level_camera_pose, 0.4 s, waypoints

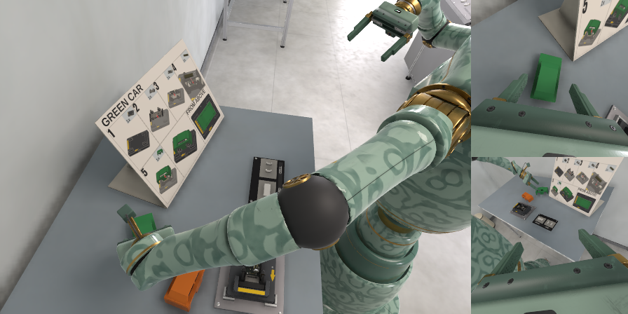R 393 412 794, -68 57 -45, -56 -1 83, 110. L -163 672 334, -25 76 59, 92 -1 40, 84. Base. Camera 746, 5 75 66, 100 -6 0
R598603448432557455444499583110 L459668334475576559592499540084 B500500500

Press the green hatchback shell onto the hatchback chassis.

L457671337474575561592500539084
